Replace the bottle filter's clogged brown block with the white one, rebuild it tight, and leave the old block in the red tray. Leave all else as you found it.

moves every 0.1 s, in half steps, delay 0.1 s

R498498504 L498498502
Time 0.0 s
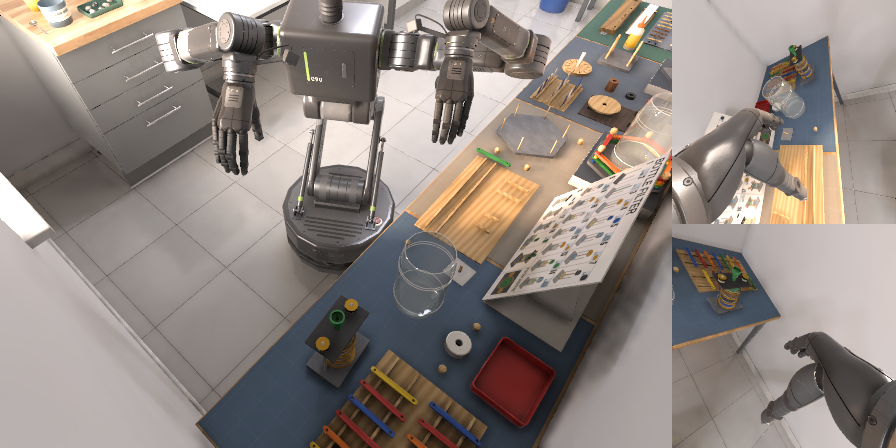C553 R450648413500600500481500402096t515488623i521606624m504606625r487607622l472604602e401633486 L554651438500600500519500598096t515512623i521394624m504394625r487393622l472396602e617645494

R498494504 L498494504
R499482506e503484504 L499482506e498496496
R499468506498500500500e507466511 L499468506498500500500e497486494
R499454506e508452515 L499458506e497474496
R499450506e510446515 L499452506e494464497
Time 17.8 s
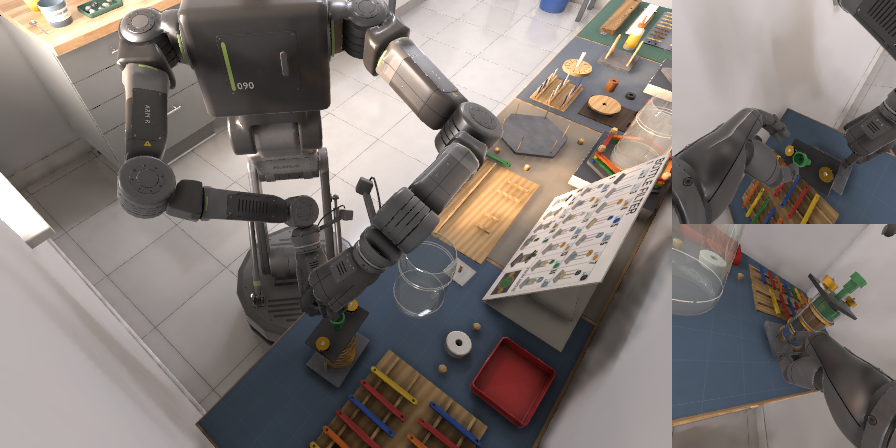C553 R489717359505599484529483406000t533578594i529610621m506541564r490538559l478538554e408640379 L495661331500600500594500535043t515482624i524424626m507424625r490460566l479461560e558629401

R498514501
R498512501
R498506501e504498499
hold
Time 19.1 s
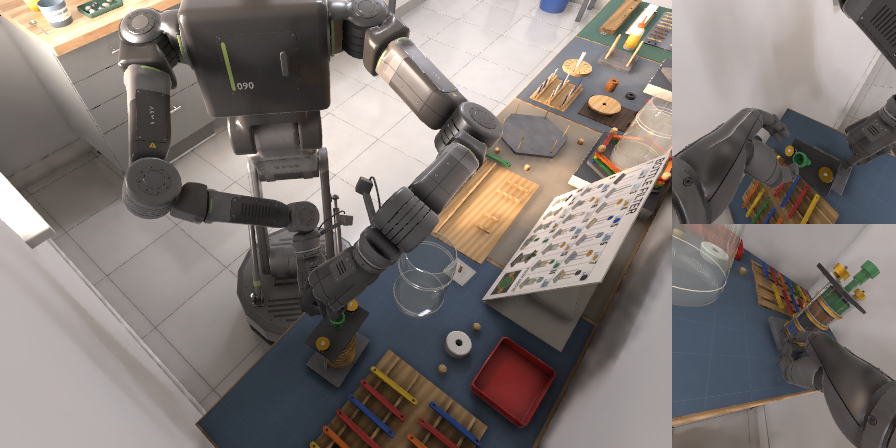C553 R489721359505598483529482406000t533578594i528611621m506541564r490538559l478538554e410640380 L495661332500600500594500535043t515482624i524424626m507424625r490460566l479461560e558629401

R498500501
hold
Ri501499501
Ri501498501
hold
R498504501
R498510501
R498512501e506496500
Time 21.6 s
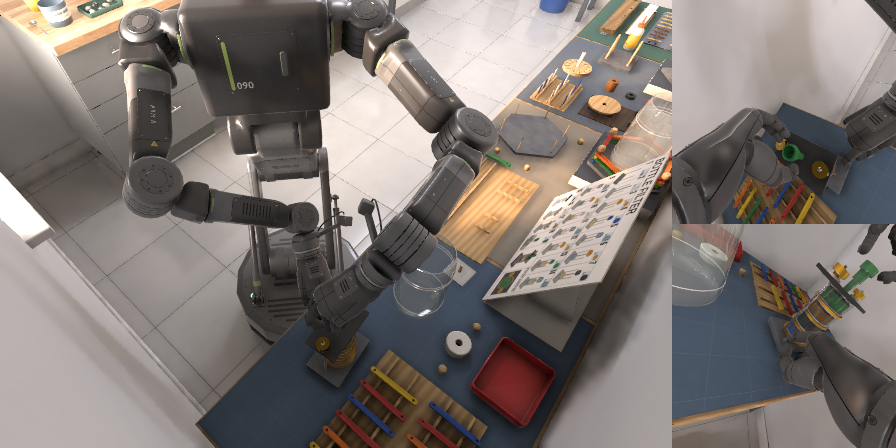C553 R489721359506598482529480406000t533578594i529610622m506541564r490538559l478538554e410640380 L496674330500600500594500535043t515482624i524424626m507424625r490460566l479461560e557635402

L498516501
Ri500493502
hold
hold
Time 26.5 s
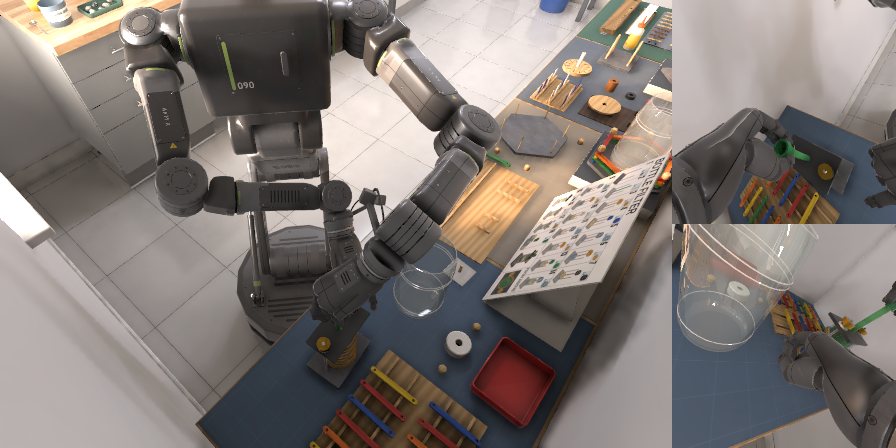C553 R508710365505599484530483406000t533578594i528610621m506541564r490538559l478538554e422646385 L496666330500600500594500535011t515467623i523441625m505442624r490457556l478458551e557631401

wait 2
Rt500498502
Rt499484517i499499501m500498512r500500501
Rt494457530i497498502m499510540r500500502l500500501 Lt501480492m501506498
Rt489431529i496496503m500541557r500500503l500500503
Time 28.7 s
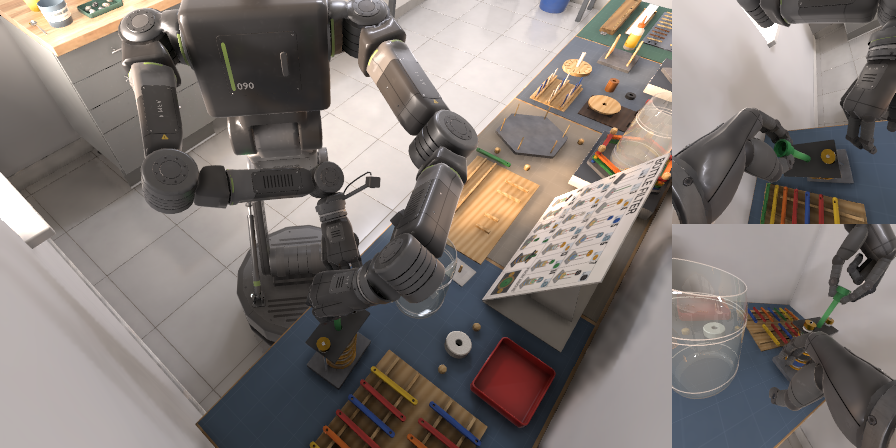C553 R508695365536590475494476403041t515521624i524578625m506575625r490540566l478539559e420634379 L496666330500600500595500469011t514467623i523441625m506441624r490457556l478458551e539625390

R495454503499526466500t501521495i499489498m500490497r500501498l501501498e508472494 L498498501501554498500
R494456500499526466500t500501500i500496500m500498500r500501500l501500500e508472494 L498496501499542498500
R488456497499526466500t501513497i499491499m500492498r500500499l501500500e504474495 L497496503499528498500
R483458493498524468500t499491502i500501501m500502502r500500501l500500501e494474492 L499496504499514498500
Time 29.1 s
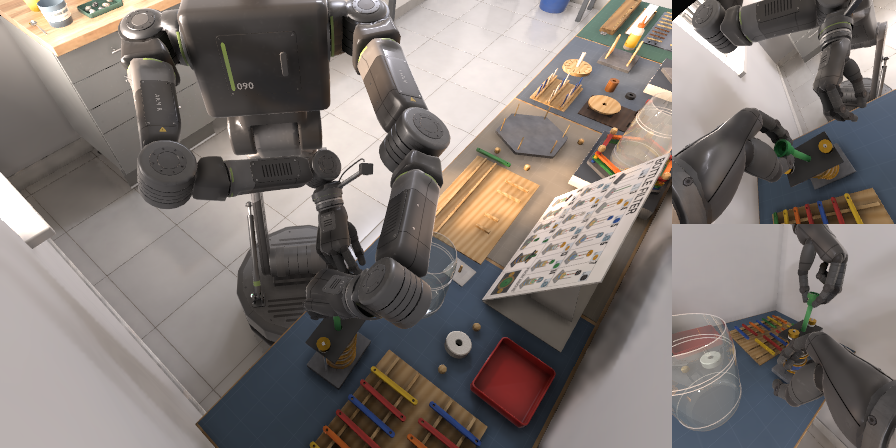C553 R507684365552578466469480407022t516530623i524568625m506567624r490540565l479539559e421628378 L495665330500600500578500438011t514467623i523441625m506441624r490457556l478458551e527620386

R474460482498524468500m500502501e484472489 L499498502
R461466469498524468500r500500501e474474489
R445468452498524468500e461464485
R428474437498524468500e446454483
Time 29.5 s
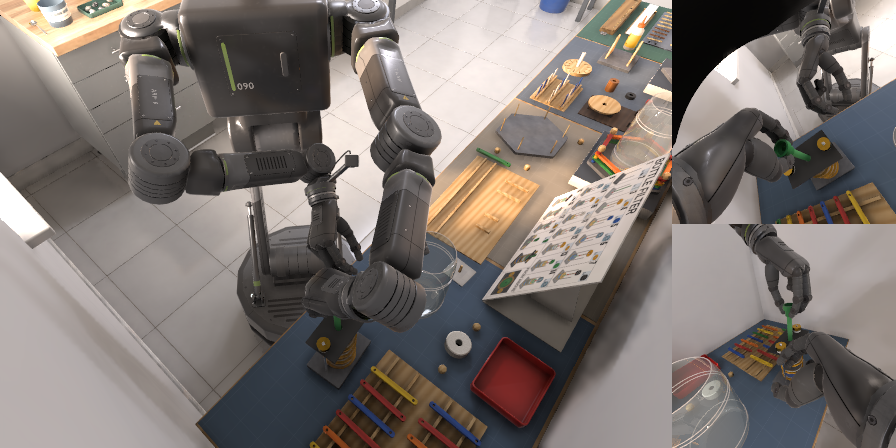C553 R502678360560567457453486413029t515525624i523569625m506569625r490540566l479539559e416622376 L496665330500600500577500436011t514467623i523441625m506441624r490457556l478458551e525619385

R422476427498524468500e444450485 L497498503
R426476422498524470500e445454489
R454482425500518477500e464470494
R494486432500512485500e494484498
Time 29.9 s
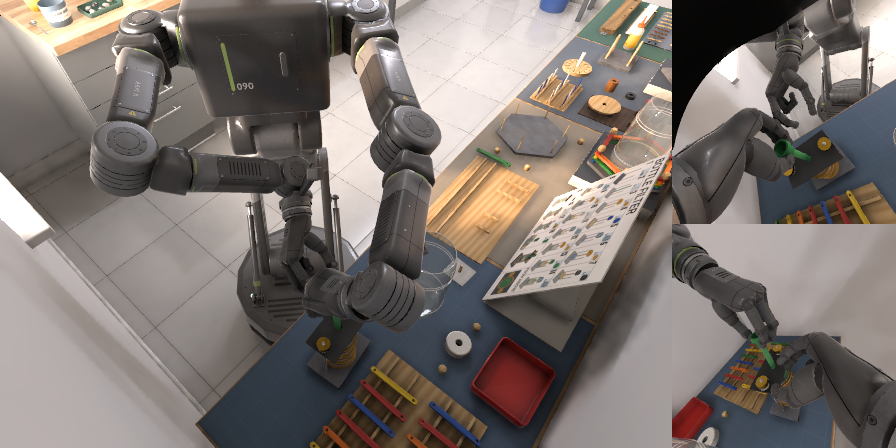C553 R488673344565553446437497422030t515524624i523569626m506569625r490540566l479539559e406614373 L495665330501600500577500436011t514467623i523441625m506441624r490457556l478458551e526619385

R524494449500506494500e514502502
R532494465499502498500e524504502
R527496476e524502502
R522500481e516508502
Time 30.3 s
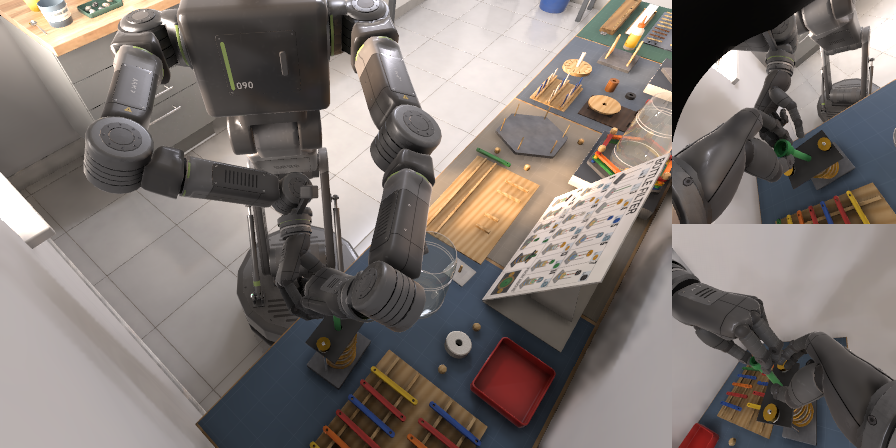C553 R492672334566550443435500424030t515524624i523569626m506569625r490540566l479539559e410614374 L496666330501600500577500436011t514467623i523441625m507441624r490457556l478458551e526619385

R516496488e514502502
R507496496e506504502
Re502502501
Lt503481493i498514495
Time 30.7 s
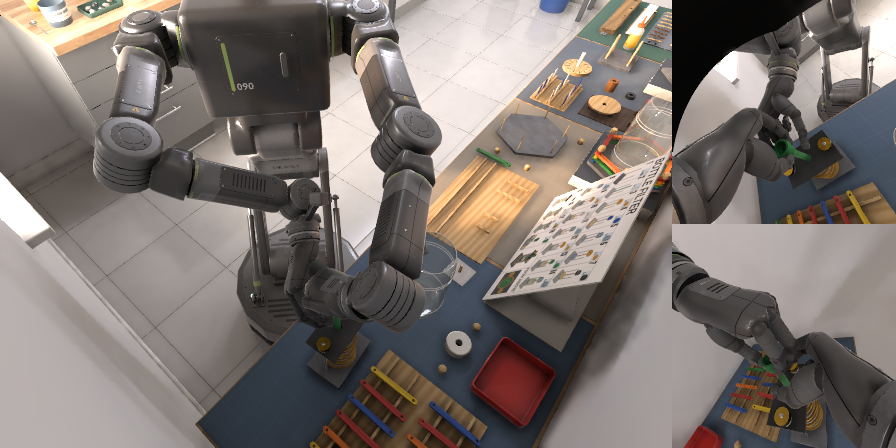C553 R495671332566550443435500424030t515524624i523569626m506569625r490540566l479539559e411614374 L496665330501600500577500436011t514467623i523441625m507441624r490457556l478458551e526619385

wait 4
L499498504
hold
hold
Rt500503500i500497500m500497500
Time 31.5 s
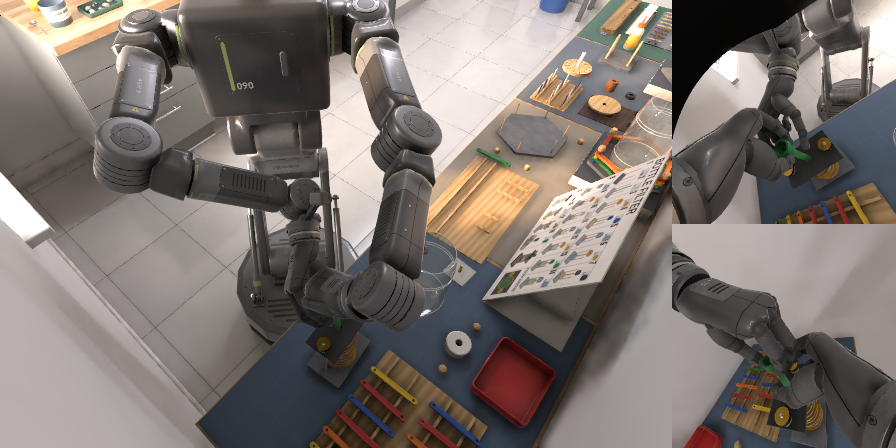C553 R494671332566550443435500424030t515524624i523569626m506569625r490540566l479539559e412614374 L495666330501600500577500436011t515467623i524441625m507441624r490457556l478458551e526619385

Rt500506500i500495500m500495500
Ri500495500m500495500
Rt500505500i500494500m500495500
Rt500504500i500494500m500495500
Rt500504500i500494500m500495500
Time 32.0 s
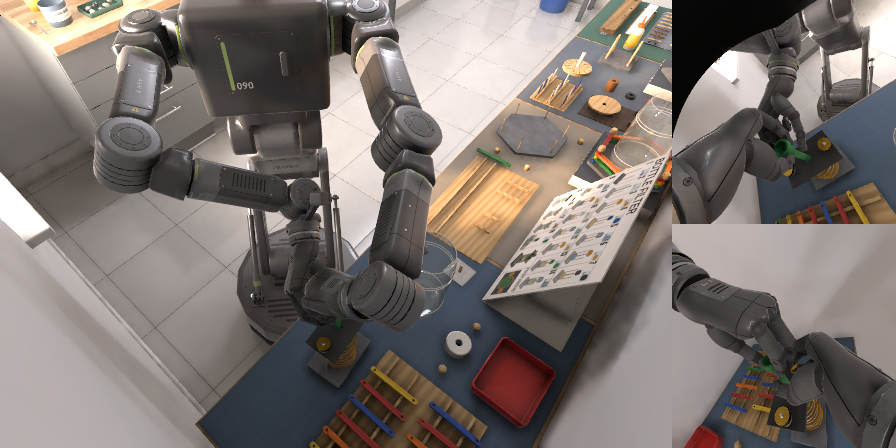C553 R494671332566550443435500424018t515531624i523563626m506563625r490540566l479539559e412614374 L495666330501600500577500436011t515467623i524441625m507441624r490457556l478458551e526619385

Rt500504500i500494500m500495500
Rt500504500i500493500m500495500
Rt500504500i500492499m500495500
Rt500500499i500491499m500494500
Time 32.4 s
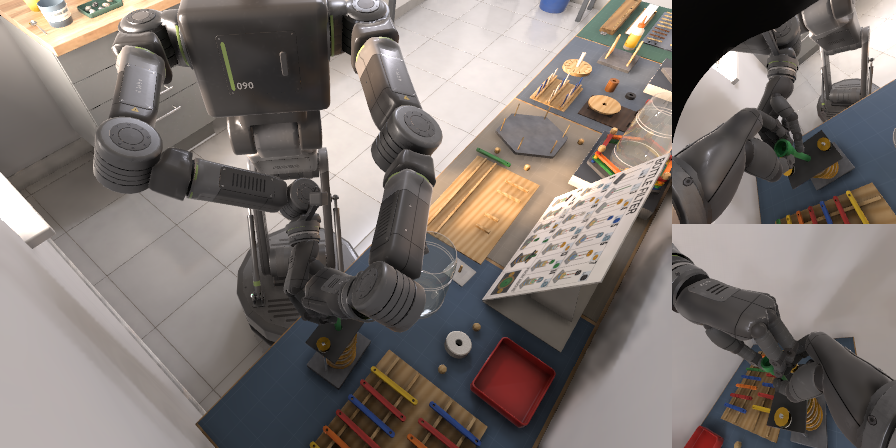C553 R494671331566550443435500424009t515534625i524559627m506557626r490540566l479539559e411614374 L496666330501600500577500436011t515467623i524441625m507441624r490457556l478458551e526619386

Rt501509497i498491497m500496498
Rt503527489i496483493m499489493r500500498l500500498
R503498505t506542478i493476488m498483489r500500497
Rt507544474i494475487m498481488l501500497
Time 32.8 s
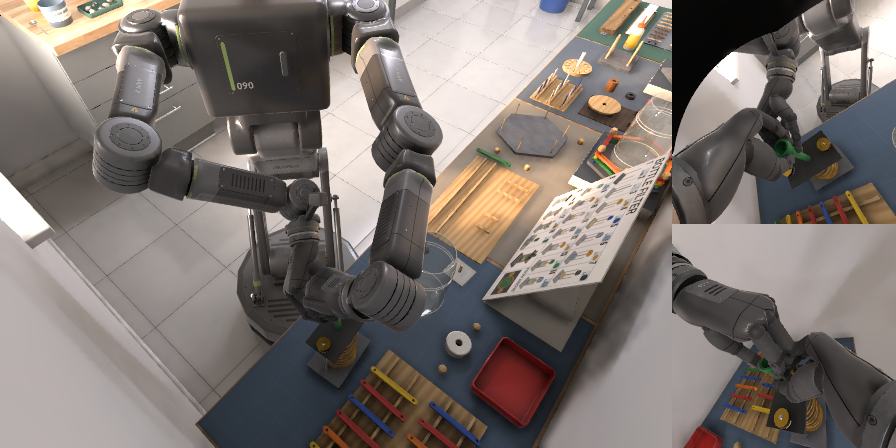C553 R494672331566550443435500424005t515536624i525556626m506554625r490540565l478539558e411614374 L496666330501600500577500436011t514467623i523441625m507441624r490457556l478458551e526619386

Rt507544474r500500497
Rm497480488r500500497l501501498 L496496501
Rm497479487l501501498 L498490501
Rr500500497l500500498 L498482501
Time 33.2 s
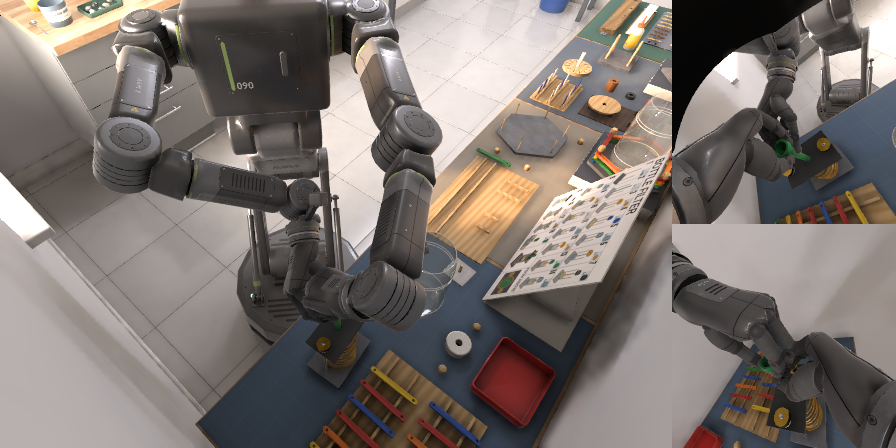C553 R494671331566550443435500424004t514537624i523556626m507555625r490540561l479540556e411614374 L496665330501600500577500436011t514467623i523442625m507440624r490457556l478458551e526619385

Rm498479487l500500498 L498478501
L497474503
Rr500501497l500501498 L495472503
L497466503
